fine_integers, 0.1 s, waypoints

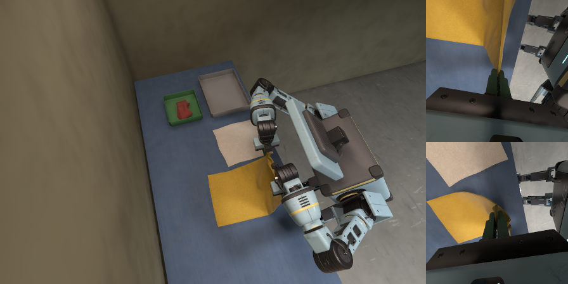R 389 -109 1044, -13 0 -99, -99 0 13, 4. L 376 129 1069, -15 1 -99, -99 0 15, 3. Base. Camera 714 537 2179, -6 -55 -83, -99 16 -4
38861,-10880,104363,21542,-21551,-1432,431,37559,12908,106851,21502,-21427,-1676,261,0,0,0

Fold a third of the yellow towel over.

37476,-10934,102844,21322,-21317,-1900,0,36264,12867,105403,21319,-21239,-2021,45,-18,5,-2
